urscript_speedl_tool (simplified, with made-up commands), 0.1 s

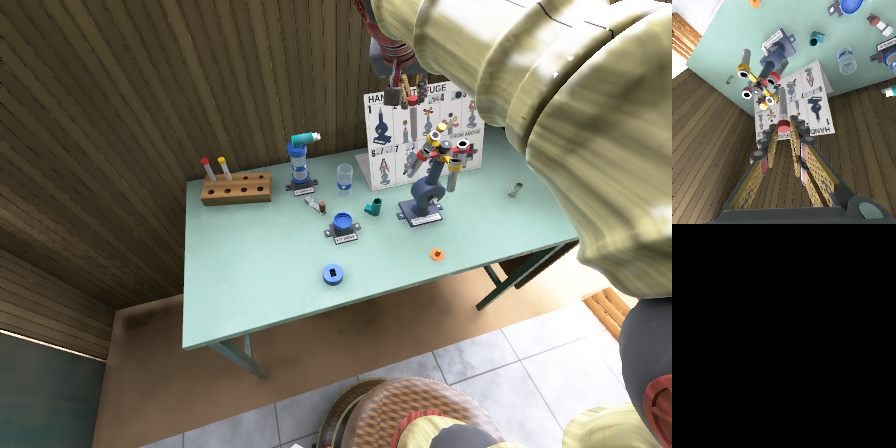R 157 312 549, 35 78 52, -93 22 30, 19. Base. Camera 716, 0 81 59, 100 0 0

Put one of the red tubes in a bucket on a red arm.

speedl(in_tool([-0.074, -0.210, 0.085, 0.31, -0.10, 0.31]), a=5)
rq_move(229)
set_base([0.000, 0.000, 0.00])
